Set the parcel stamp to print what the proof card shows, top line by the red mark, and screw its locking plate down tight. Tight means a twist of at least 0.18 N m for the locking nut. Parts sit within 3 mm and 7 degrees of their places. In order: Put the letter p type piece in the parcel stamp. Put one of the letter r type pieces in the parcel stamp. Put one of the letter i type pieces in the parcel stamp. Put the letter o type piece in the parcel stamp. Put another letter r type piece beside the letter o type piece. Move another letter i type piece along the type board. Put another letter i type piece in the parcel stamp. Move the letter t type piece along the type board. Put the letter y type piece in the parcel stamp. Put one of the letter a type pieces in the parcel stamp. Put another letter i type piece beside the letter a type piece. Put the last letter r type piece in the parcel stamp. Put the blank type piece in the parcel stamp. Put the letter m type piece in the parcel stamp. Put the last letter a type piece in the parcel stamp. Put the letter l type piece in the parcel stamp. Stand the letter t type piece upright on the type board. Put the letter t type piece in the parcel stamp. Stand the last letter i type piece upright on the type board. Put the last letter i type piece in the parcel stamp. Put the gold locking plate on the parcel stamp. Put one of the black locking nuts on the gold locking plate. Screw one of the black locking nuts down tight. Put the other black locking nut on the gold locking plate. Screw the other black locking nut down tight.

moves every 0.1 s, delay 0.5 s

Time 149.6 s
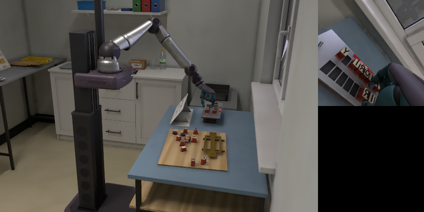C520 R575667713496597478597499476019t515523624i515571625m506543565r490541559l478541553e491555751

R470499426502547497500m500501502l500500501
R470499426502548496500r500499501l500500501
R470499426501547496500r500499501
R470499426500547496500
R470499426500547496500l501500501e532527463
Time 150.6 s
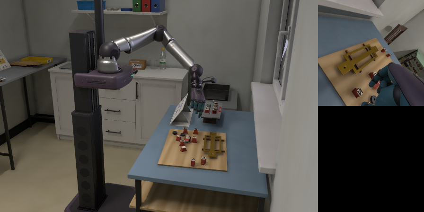C520 R553662658489599499509500400020t515522624i515572625m506544574r490540566l478540559e502567744

R471518432497544497500e519531422
R476527445498536498500
R482534460499526498500
R489531477499515499500
R494524489
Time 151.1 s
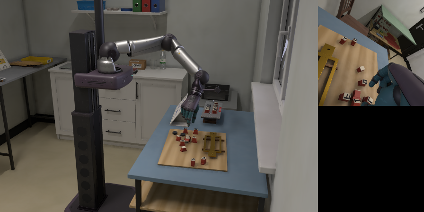C520 R540662624497600502437500422020t515522624i515572625m506544574r490540566l479539560e517579715

R497513496499503500500
hold
hold
hold
R499512499t500503500i500496500
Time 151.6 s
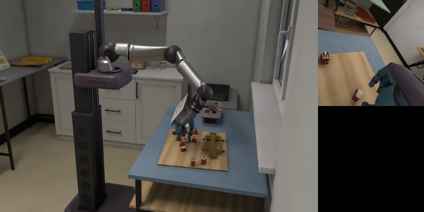C520 R532673605500600501411500455020t515522624i515572625m506544574r490540566l479539560e520589695

R498522499t501509499i501491498m500500499r500500499l500500499
R498522500t500502500i500497500m499500500r500501500l500501500
Rt501511498i501489498m500500499r500500499l500500499
Rt500497501i499503501m500500501r500500501l500500501
Rr499500500
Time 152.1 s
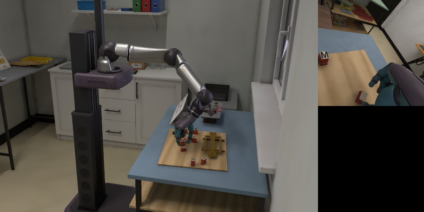C520 R532677604500600500409500458020t515522624i515572625m506544574r490540566l479539560e520591693

Rr500500501
Rr500501500
Rr500500499
Rr500500499l500500499
hold
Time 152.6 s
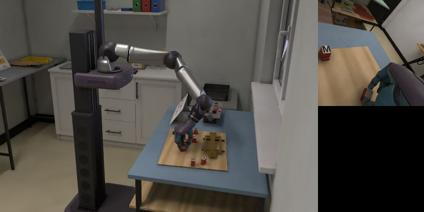C520 R532683604500600500409500458013t515527624i515566625m506544574r490540566l479539560e520595691

hold
Rt500506500i500495500
hold
Ri500495500
Rt500502499i500497499m500500499
Rt500507498i501493498m500500498r500500499l500500499
Rt501512496i502488496m500500497r500500497l501500497
Rt501514496i502487496m500500497
Rm500500497r500500497
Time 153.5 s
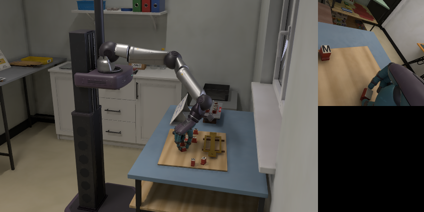C520 R532683604500600500409500458009t515530625i515564625m506544575r490540566l478539559e520595691

R499495500m500500497r500500497l501501498
R499486500m500500497l501501498e501496503
R501471505500497500500m500500497r500500497l500500498
R504454515500491500500m500500497r500500497l500500498
R511447530500482500500
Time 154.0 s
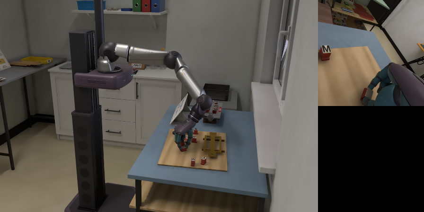C520 R532683604500600500409500458006t515532624i515562625m506544571r490540563l479539557e520595691

R517451547500471500500m500500497r500501498l500501498
R522464561500463500500e484467578
R525475569500458500500e476471581
R527485573500455500500m500501498r499501499l500501499e470476577
R527492574500454500500
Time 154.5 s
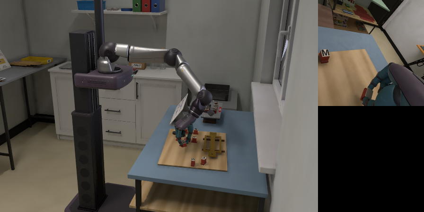C520 R533672607500600500412500452006t515532624i515562625m507544567r490540559l479540554e520587700

R527496574500454500500
R527498574500454500500r500501499
R528499574500454500500
R528500574500453500500
R528500574500453500500
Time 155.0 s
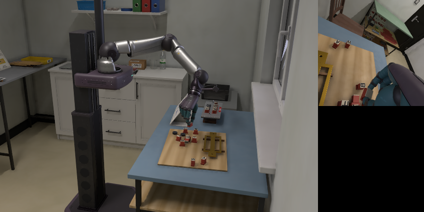C520 R543659634500600500452500412006t515532624i515562625m507545564r490541557l478541552e510573733

R528499574500453500500
R528499575500454500500
R528499575500454499500
R528499574501454499500
R527499574501454499500
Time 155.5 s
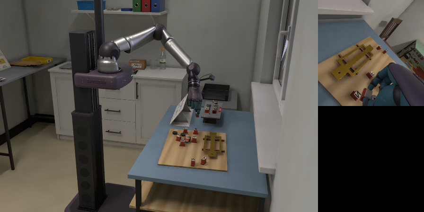C520 R555659666500600500519500402007t515532624i515562625m507545563r490542556l478541551e495560749

R526501568501457499500
R523506560501462499500
R517509543501472499500
R510512525501484500500
R504511510501493500500
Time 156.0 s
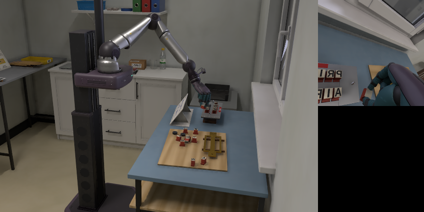C520 R566659695499600499573500431007t515532624i515562625m507545563r490542556l478541551e490548747

hold
hold
hold
hold
hold
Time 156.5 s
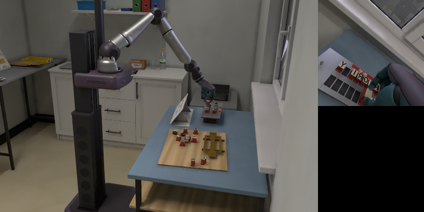C520 R576663718500600499597500476007t515532624i515562625m507545563r490542556l478541551e496541734

hold
R499499498
hold
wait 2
R499505499500500499500
R499511499499500499500
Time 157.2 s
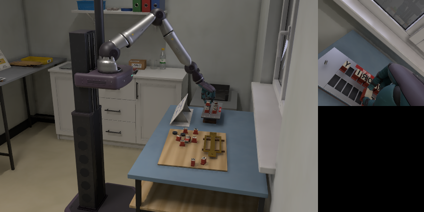C520 R576664719500600500597500477007t515532624i515562625m507545563r490542556l478541551e497542733

R499515499
R499514499
R498511499
R498509499t503513496r500501499
R499507500
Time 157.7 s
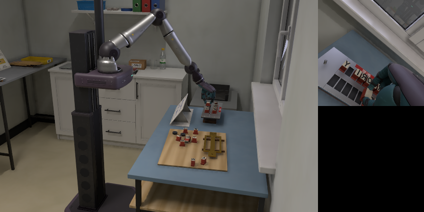C520 R576666718500600500597500477007t515532624i515562625m507545563r490542556l478541551e498543734

R499507499
R499505499
hold
hold
Rt500510498i501492498
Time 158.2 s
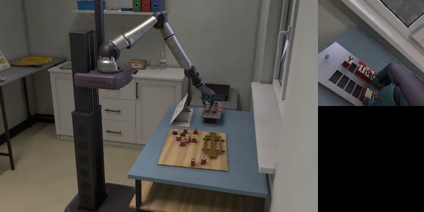C520 R576671718500600499597499477006t516532624i515562625m507545563r490542556l478541551e499546735

R499500499t500503499i500497499
R499499499t500499500i500501500
R499498499t500497500i500503500
R498493499t500496500i500505500
R498485498500501500500t500492500i500508500m500498503r500498504l500499502
R496475489500504500500t499494500m500500506r500499504l500498505
R493469476500508500500m500500506r500498507l500499504
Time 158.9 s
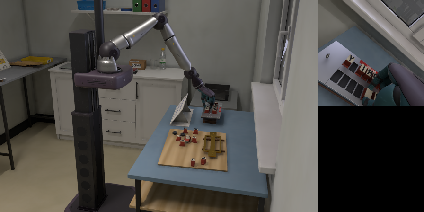C520 R576672718501600499597499477008t516530624i515562625m507545563r490543556l478541551e500548735

R488474454500514501500m500500506
R484484436500519501500i500501501m499499505r500500504l501500502
R481494423500522500500m499499504r500500502
R479498419500524500500m500500502r500500502l500500502
R479499419500524500500m500500502r500500502l500500502
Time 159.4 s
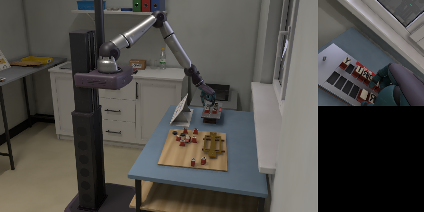C520 R575665715500600499596499473020t516523624i515571625m507544568r490541560l478540555e497543734

R479499419500524500500r500500502
R479499420500524500500m500500501
R479500419500524500500l500499501
R479500420500524500500
R479499419500524500500
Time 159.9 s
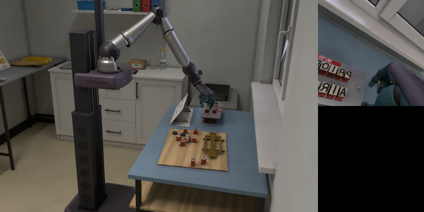C520 R568662685500600499583500445020t515522624i515572626m506543573r490540565l478540558e499539727

R479499419500524500500l501500500
R479499419500524500500
R479499419499524500500
R479499420499524500500
R479499420499524499500
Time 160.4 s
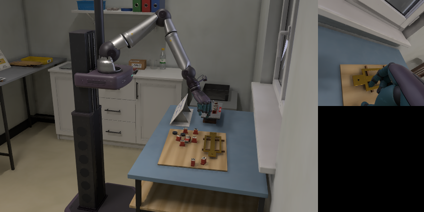C520 R560662651499600500559500419020t515522624i515572626m506543574r490540566l478539559e505542715

R479499420500524499500
R479501419500524499500
R479504420500524500500e514544459
R479510421500524500500
R481517426500522500500
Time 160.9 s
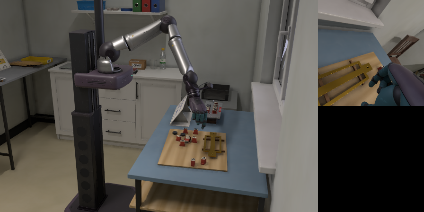C520 R551662617499600500527500404020t515522624i515572626m506543574r490540566l479539559e513551702

R484527440499518500500
R487534457499513500500
R492532476
R496524488499504499500
R498513496
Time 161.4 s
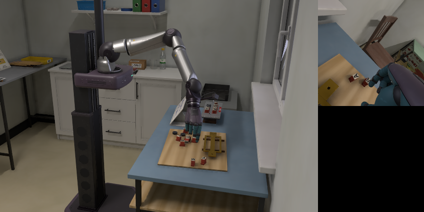C520 R544664586500600501495501400020t515522624i515572626m506543574r490540566l479539559e517564687

hold
R499501500500500500500
hold
hold
hold
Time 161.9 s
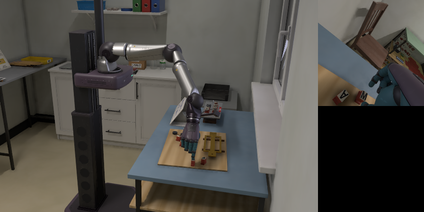C520 R540676571500600500479500402020t515522624i515572626m506543574r490540566l479539559e518583673

hold
R499499501
R500498502
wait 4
R498510500t500503500i500496499
R498518499t501514497i501485496m500500498r500500498l500500499
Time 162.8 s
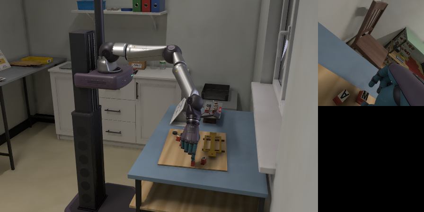C520 R540677571500600500479500402020t515522624i515572626m506543574r490540566l479539559e518583673

R498518499t500504499i500495499m500501500r500500499l500500501
Rt501515496i502486496m500500498r500500498l500500498
R499503500t500498501i500503501m500500501r500500501l500500501
Rt500503500i500497500m500500498r500500498l500500498
Rt500506499i500495499m500500497r500500497l501500497
Rt500504499i500496499l501500497
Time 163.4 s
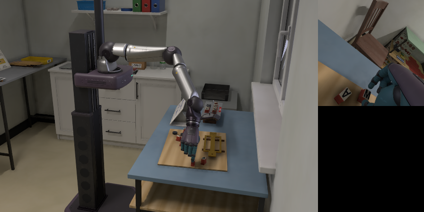C520 R540680571500600500479500402009t516529623i516563624m506543573r490540565l479539559e518585672

Ri500497500m500500497r500500497l501501497
Rt500503500m500500497r500500497l500500498
Rt501508498i501493498m500500497l500500498
R499498501t501511498i501490497m500500497r500500497l500501498
R499490501t501512497i501489497m500500497l500501498
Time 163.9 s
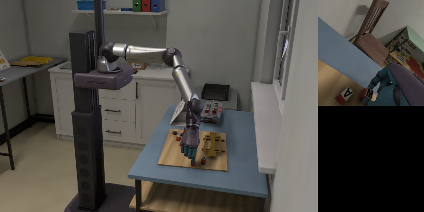C520 R540682571500600500479500402007t515531623i516562624m506544570r490540562l479539556e517587672

R500478502500499500500m500500497r500501498
R502460511500496500500i502488497l500501498
R505447524500493500500t501512497m500501498r499501499
R510447544500488500500i502488496r499501499
R513457560500483500500
R516471573500479500500e493450553
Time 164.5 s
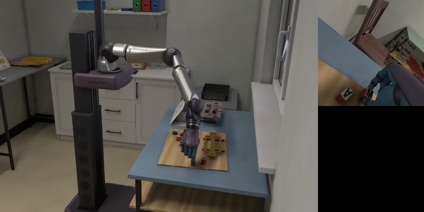C520 R540681571500600500479500402006t516532624i515562624m507544566r490540558l479540553e517586672

R517482578500477500500r500501499l500501500
R518490581500477500500
R518495581500477500500
R519498581501476501500
R519499581501476501500
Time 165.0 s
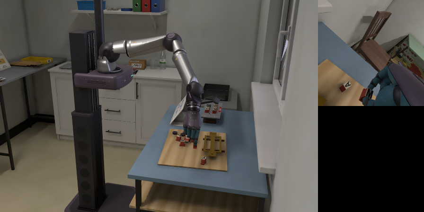C520 R544661586500600500495500400006t516532624i516562625m507545563r490542557l478541551e517562688

R519499581501476500500
R518499581500476500500
R518500581500477500500
R518500581500477500500
R519500581501477500500
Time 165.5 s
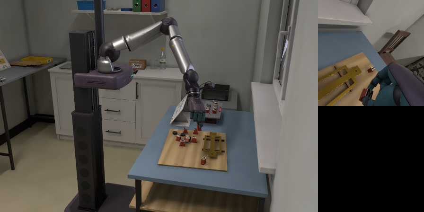C520 R551658617500600499526499403006t515532624i516562625m507545563r490542556l478542551e512550704

R519499581501476500500
R518499580501476500500
R518499581501476500500
R518499581501476500500
R519499581500476499500
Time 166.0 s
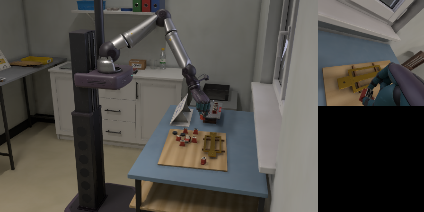C520 R560658652500600499557499418006t515532624i516562625m507545563r490542556l478542551e503541719

R519500580500476499500
R518501578500477499500
R515504570501480500500
R512508557501484500500
R508512537501489500500
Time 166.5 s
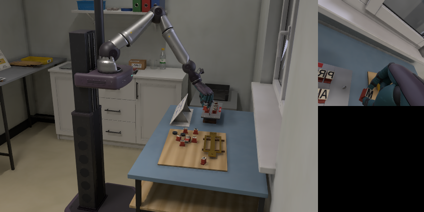C520 R568658687499600500582500443006t515532624i516562625m507545563r490542556l478542551e496538730

R503513519
R501509506
hold
R499501500
hold
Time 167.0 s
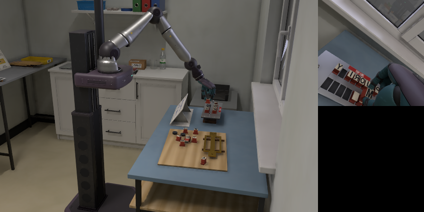C520 R576659719500600500596500472006t515532624i516562625m507545563r490542556l478542551e493540737

hold
hold
hold
R498499498
hold
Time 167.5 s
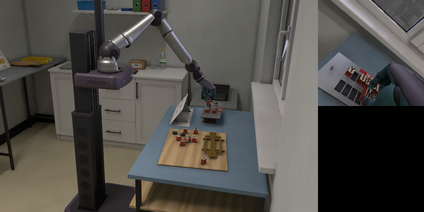C520 R577663724500600500597500477006t515532624i516562625m507545563r490542556l478542551e495543738

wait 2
R500505498500499500500
R500511498
R500514498t500513496
R499513499
R498511500
R498509500
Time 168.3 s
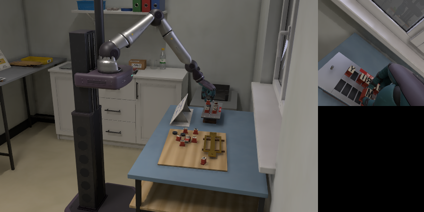C520 R577663724500600500597500477006t515532624i516562625m507545563r490542556l478542551e495543738

R499508499
R499507499
hold
R499502499
hold
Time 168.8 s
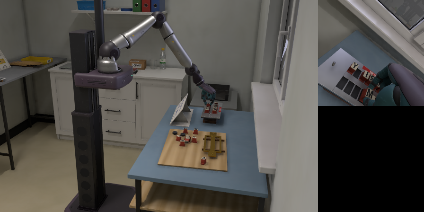C520 R577669723500600500597500477006t515532624i516562625m507545563r490542556l478542551e498547737

hold
R499500498t501506498i501494498
R499499498t500501500i500500501
Rt500498500i500502500
R499497499t500496500i500504500
R499492499t500492500i500508500m500500502r500499502l500499501
